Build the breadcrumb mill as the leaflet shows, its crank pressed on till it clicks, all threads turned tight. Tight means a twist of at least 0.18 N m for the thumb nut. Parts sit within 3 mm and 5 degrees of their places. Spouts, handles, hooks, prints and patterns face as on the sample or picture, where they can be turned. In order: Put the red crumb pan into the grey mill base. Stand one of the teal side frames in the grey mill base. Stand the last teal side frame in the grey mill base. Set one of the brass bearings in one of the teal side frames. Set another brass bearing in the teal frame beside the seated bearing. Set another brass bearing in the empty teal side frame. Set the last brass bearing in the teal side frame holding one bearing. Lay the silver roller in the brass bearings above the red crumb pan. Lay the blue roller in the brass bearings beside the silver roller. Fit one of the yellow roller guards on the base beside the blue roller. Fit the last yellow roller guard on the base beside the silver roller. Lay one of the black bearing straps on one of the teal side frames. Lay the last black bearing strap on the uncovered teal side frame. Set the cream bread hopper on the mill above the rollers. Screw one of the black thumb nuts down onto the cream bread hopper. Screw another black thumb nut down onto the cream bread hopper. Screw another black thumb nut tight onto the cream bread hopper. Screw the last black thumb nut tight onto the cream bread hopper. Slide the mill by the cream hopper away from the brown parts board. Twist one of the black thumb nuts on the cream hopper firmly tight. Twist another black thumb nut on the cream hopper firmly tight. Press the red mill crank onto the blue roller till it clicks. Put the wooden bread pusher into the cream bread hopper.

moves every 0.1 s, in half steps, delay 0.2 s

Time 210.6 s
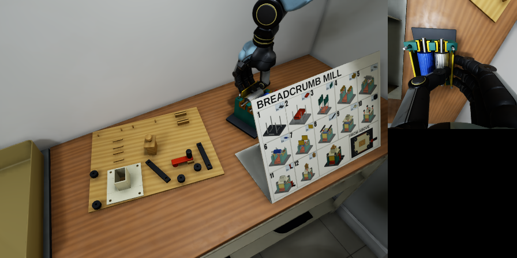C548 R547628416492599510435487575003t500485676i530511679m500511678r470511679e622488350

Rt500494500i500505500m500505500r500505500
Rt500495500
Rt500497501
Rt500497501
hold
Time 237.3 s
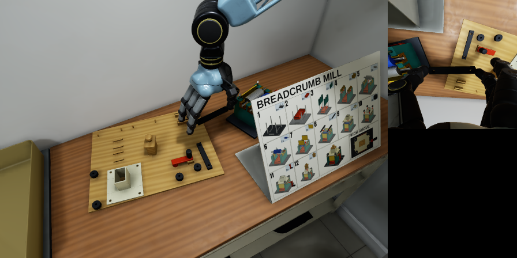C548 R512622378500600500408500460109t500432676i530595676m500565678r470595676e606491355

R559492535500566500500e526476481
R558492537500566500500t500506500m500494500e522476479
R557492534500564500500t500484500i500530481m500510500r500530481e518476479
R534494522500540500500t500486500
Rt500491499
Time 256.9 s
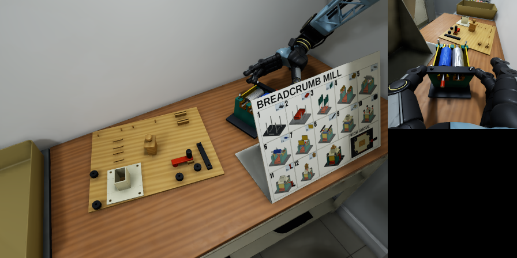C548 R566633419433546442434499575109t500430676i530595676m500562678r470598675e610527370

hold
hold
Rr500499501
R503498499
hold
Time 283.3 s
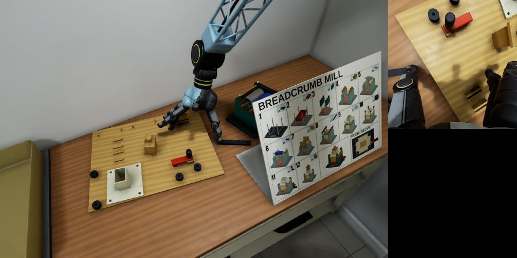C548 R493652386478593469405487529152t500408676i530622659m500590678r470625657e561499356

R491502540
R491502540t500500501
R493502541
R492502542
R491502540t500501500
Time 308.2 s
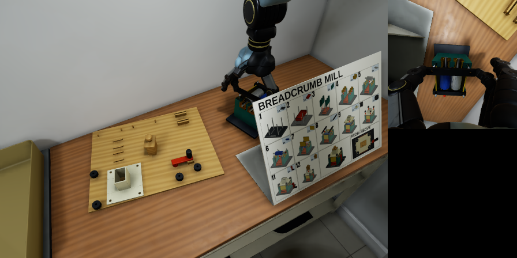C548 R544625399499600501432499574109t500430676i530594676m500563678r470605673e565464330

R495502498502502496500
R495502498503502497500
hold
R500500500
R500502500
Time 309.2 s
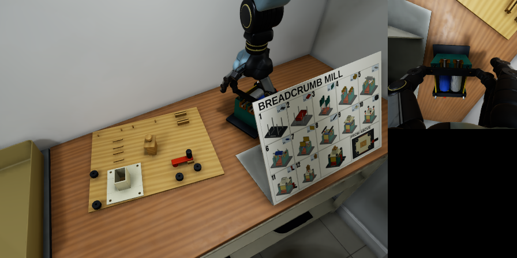C548 R544627399501600503434499575109t500430676i530594676m500563678r470605672e562465330

R500514500
R499514497
R497512497
R496510498
R500500500
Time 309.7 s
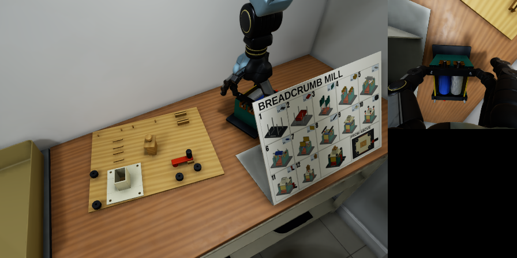C548 R544630399501600502434499575109t500430676i530594676m500563678r470605672e562467332

R498494499
R499496497
hold
hold
hold
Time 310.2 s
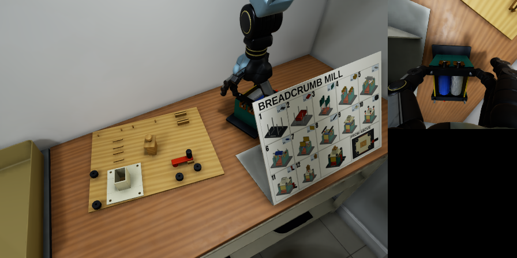C548 R544630399501600503434499575109t500430676i530594676m500563678r470605672e562467332

hold
hold
hold
R498502499
R498504499
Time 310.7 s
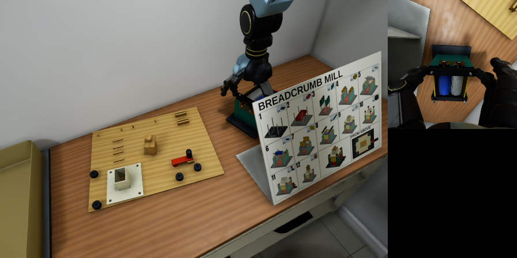C548 R544630399501600503434499575109t500430676i530594676m500563678r470605672e562467332

R498508499
R499510497
R499512497
R499510497
R498506499
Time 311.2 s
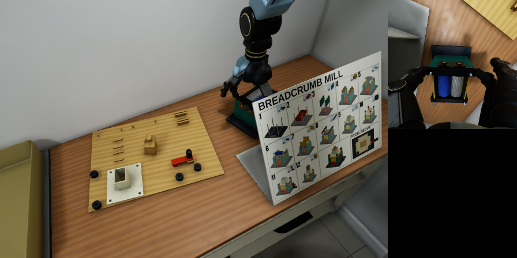C548 R544632399501600503434499575109t500430676i530594676m500563678r470605672e561468333

hold
hold
R500500500500500500500
hold
hold
hold
R500500500
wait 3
Rt500511501m500485500r500502499
R498502499t500504500m500495500r500501500
R499504497t500499500m500501500
hold
Rt500499500
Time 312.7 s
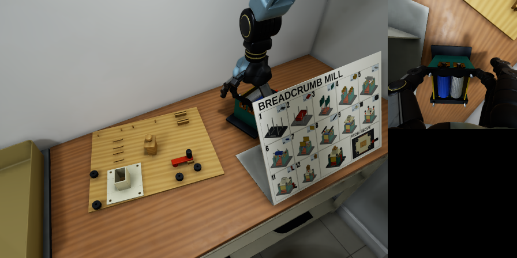C548 R544633399501600503433499575110t500430676i530594676m500563678r470606672e561468334

Rt500499500m500500501
Rt500497500i500502499m500502500r500502499
Rt500496500m500503500
Rt500497501m500502500
Ri500510495m500503500r500507495
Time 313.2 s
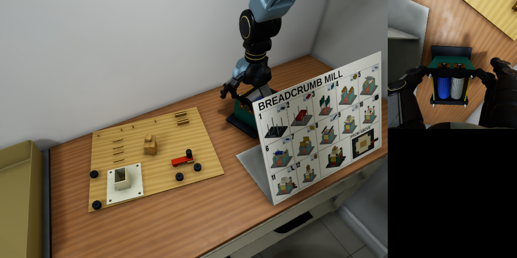C548 R544633399501600503434499575116t500427676i530595676m500566678r470605672e561469334

Rt500499500i500519489m500505500r500510493
Ri500520488
R500498500i500518488r500509493
R500492500t500501500i500512491r500507494
R500482500
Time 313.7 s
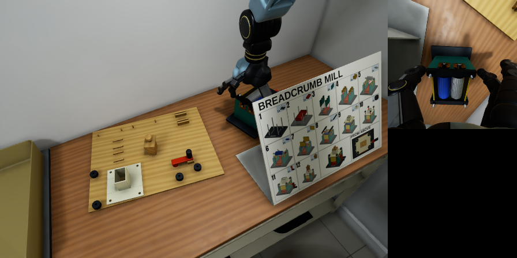C548 R544633399501600503434499575124t500425676i530614665m500571678r470615665e561469334

R500468500i500504497r500505496
R501456498i500502498r500505496
R500456500i500501499r500505496
R500464500r500505495
R500476500
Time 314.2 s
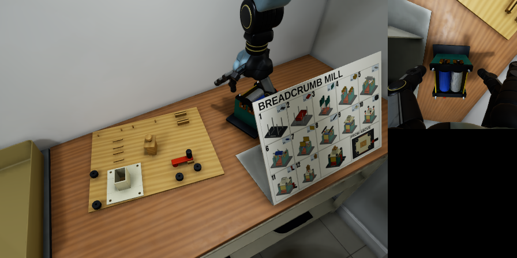C548 R543625399501600503434498575123t500425676i530624658m500572678r470621661e562465330

R500486500r500504497
Rr500505496
hold
R500500500r500501499
hold
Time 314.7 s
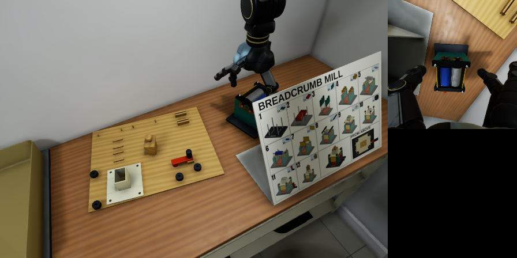C548 R543621399501600503434499575123t500425676i530624657m500572678r470625657e563462327

Rr500501499
Rt500497500i500496503m500503500r500497502
Rt500491501i500485511m500509501r500489508
Rt500486500i500474517m500515500r500477515
Rt500488500i500471517m500509501r500480512
Rt500493500m500509499r500488506
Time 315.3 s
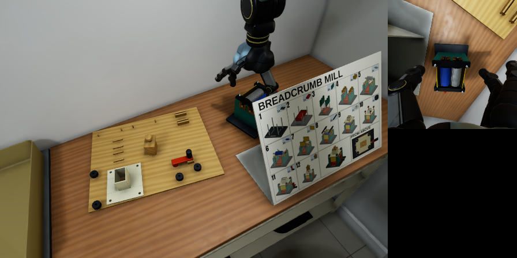C548 R543621399501600503434499575140t500418677i530611667m500581679r470609670e563462327

Rt500494500
Ri500496502
Rm500502500r500505497
R500498500t500501499i500497500m500498500r500498498
R495492498t500505499i500494500m500494500r500495498
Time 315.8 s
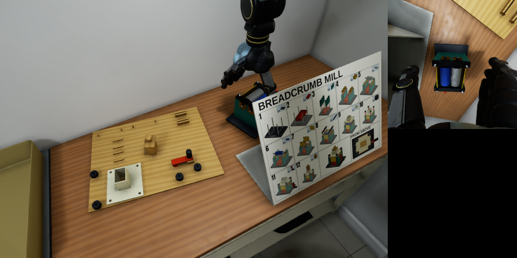C548 R543621399501600503434499575152t500407676i530591678m500590678r470591680e563462327

R486486492500496500500t500508499i500491500m500490500r500491498
R464486478500490500500t500510499i500490500m500490500r500492498
R438492466500482500500t500511500i500489500m500490500r500492499
R412502452500476500500t500509500i500489500m500490500r500491500
R394510442500470500500t500508500i500489500m500489500r500490500
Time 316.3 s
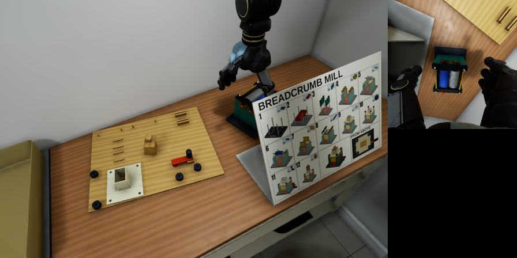C548 R538618395501600503430499571138t500417676i530580678m500579678r470580678e563460325

R386516437500468500500t500506500i500489500m500489500r500489500
R385520434499468502500t500506500i500489500m500489500r500489500
R385522434499466502500t500507500i500489500m500489500r500489500
R384520436501466503500t500508500i500489500m500489500r500489500
R382520435501466503500t500509500i500488500m500488500r500489500
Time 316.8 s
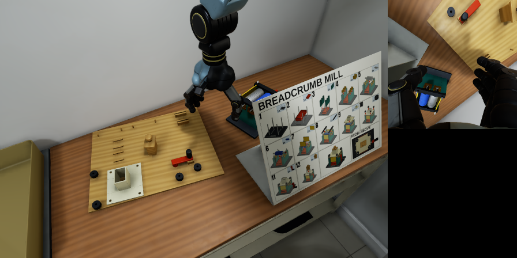C548 R509622379500600503413499549111t500428676i530563678m500563678r470565678e551461320

R383522433498468504500t500509500i500488500m500488500r500489500
R384522436498468504500t500510500i500488500m500488500r500488500
R386520437499468502500t500510500i500489500m500489500r500488500
R384520436499466502500t500510500i500495500m500495500r500490500
R383520433499466502500t500510500i500495500m500496500r500495500
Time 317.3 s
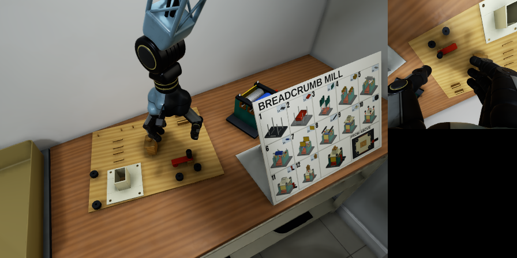C548 R477628362497600502402497519083t500440676i530546678m500545678r470548678e536466317

R386520437499468502500t500510500r500496500
R390522438498468504500t500511500
R402522446498472504500t500501500m500498500
R419520456501478503500t500504499i500497499m500496499r500496499
R443518466501484503500i500499500m500499500r500499500
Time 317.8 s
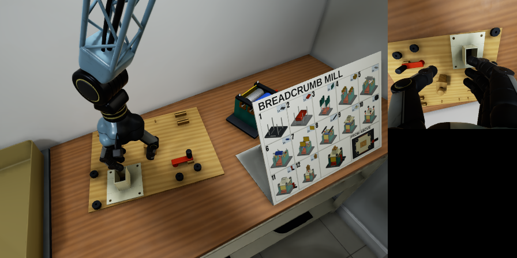C548 R444634344496600499401496486063t500454676i530540678m500540678r470540678e517478313

R462518477499488502500t500502499
R482516492t500506499i500498500m500498500r500498500
R495514498t500501500i500501500m500501500r500501500
Rt500501500m500500499
Rt500501501m500502500
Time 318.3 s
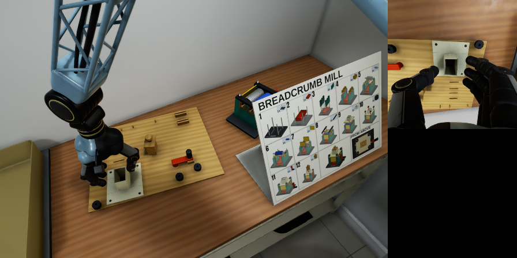C548 R435639338496600499403496477058t500457675i530538678m500538678r470538678e511484312

Rm500501500
hold
R500500500
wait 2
R501510503
R500522504
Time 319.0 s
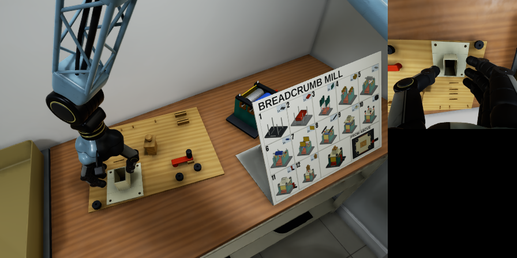C548 R435639338495600499403495477058t500458676i530539678m500539678r470539678e511484312

R500532504
R502536501499500502500
R503530499
R502518501
R500508500
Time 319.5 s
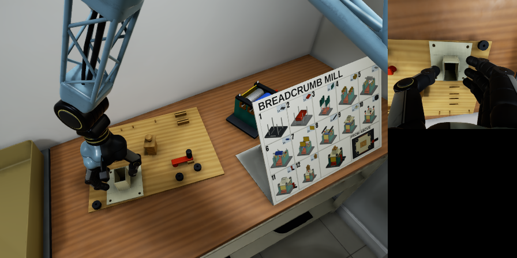C548 R435647339495600499403494477058t500458676i530539678m500539678r470539678e509489315

hold
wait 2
Rt500504500i500497500m500497500r500496500
Rt500505500i500495500m500495500r500495500
Rt500506500r500495500
Rt500506500i500495500m500495500r500495500
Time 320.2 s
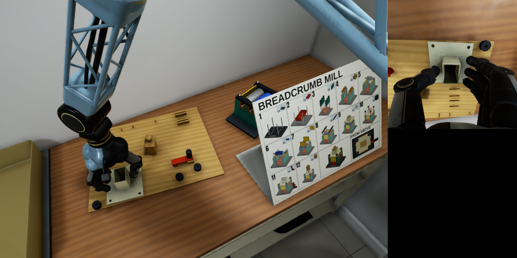C548 R435648339495600499403494477057t500459676i530539678m500539678r470539678e508490315

Rt500506500i500495500m500495500r500495500
Rt500506500i500495500m500495500r500495500
Rt500506500i500496500m500495500r500495500
Rt500506500i500496500m500495500r500495500
Rt500506500i500496500m500495500r500495500
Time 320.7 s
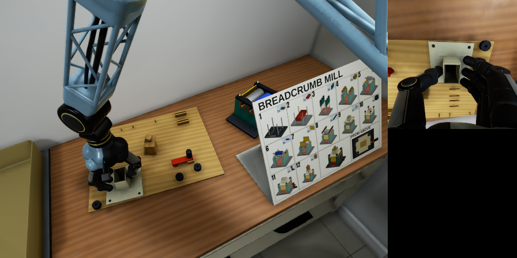C548 R435648339495600499403494477042t500467676i530531678m500532678r470531678e508490315

Rt500501499i500496500m500501500r500499500
Rt500503499i500501500m500499500r500499500
Rt500508497i500498499m500497499r500496499
Rt500514496i500496499m500493499r500493498
Rt500517495i500492498m500492498r500491498
R500500500m500492498
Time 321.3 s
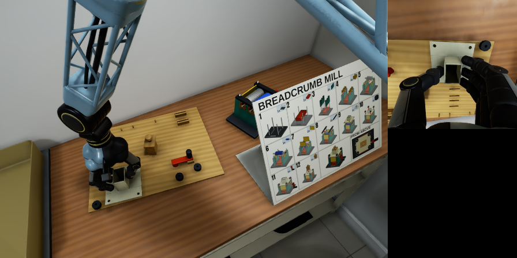C548 R435648339495600499403494477036t500470676i530529678m500529678r470528678e508490315

Rt500515495r500491498
R500502500
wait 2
R502490501
R502476501
R505450502
R513430506500502500500
R535416520500510500500
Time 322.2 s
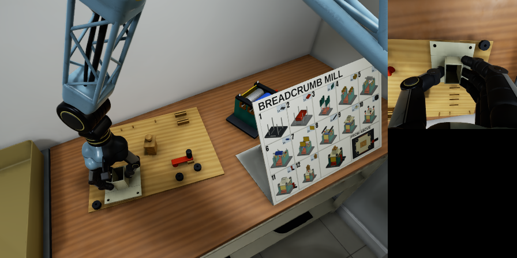C548 R435646339494600499403494477033t500472676i530528678m500528678r470527678e509488315

R563416536498516499500
R590432553498522499500e565438496
R606452562500526500500e565446500
R612470563501528498500
R615478566499530497500
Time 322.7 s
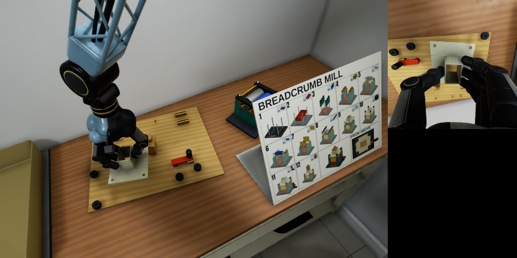C548 R451625348494600499401494491033t500472676i530528678m500528678r470527678e526470313

R617484567498530499500
R616486569500530500500
R617486567501530498500
R615484566499530497500
R615486566499528497500
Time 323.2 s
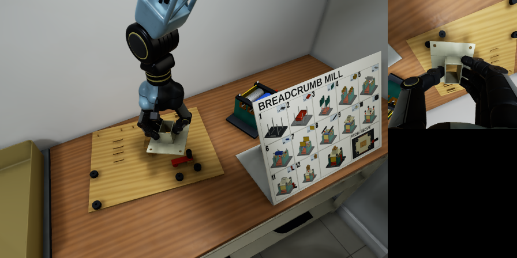C548 R479620364494600501401494516033t500472676i530528678m500528678r470527678e540463316

R617486567500528500500
R617486567500530500500
R617484567501530498500
R615484566501530498500
R613486565501528498500
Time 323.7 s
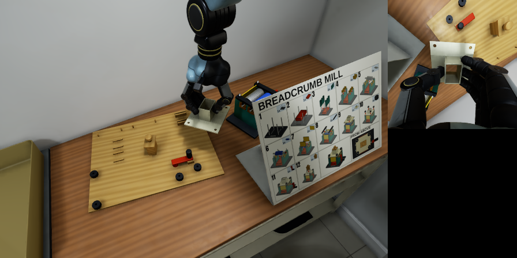C548 R510616382495600502410494542033t500472676i530528678m500528678r470527678e556459320

R615488566500528500500
R610488564500528500500
R598492554501526498500
R579496544501520498500
R554506532501514498500
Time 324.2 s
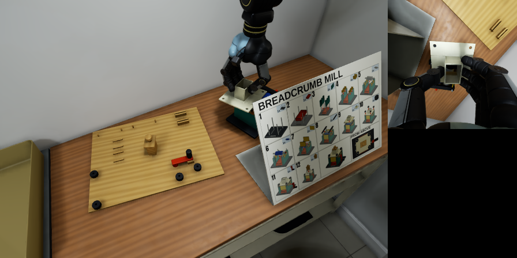C548 R541613400496600503424495565033t500472676i530528678m500528678r470527678e570458324

R535514520500508500500
R516516509500504500500
R504514502
hold
R498502499
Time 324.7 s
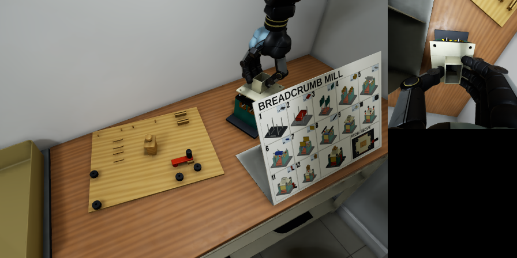C548 R555615407496600503433495574033t500472676i530528678m500528678r470527678e575460329

hold
hold
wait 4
R501500498502500501500
R499500497504500502500
hold
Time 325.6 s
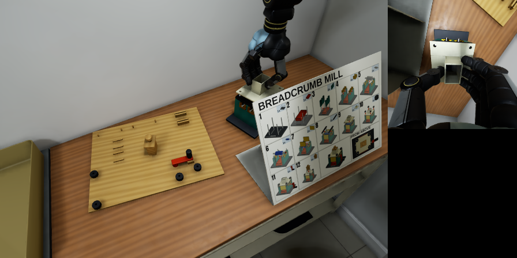C548 R554616407497600504433495574033t500472676i530528678m500528678r470527678e574461329

R500502500
R500508500
R501512498
R501512498
R500510500
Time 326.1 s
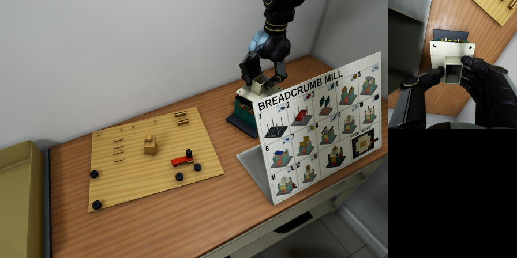C548 R554617407496600505433493574033t500472676i530528678m500528678r470527678e575461329

R500510500
R500512500
R500512500
R500510500t500514496m500491498r500491497
R500510500
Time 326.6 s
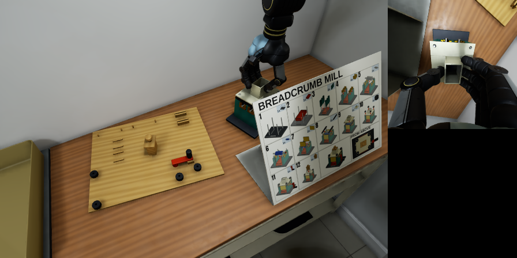C548 R554620407496600505433493574033t500472676i530528678m500528678r470527678e574462331

R501510498
R500500500
hold
hold
hold
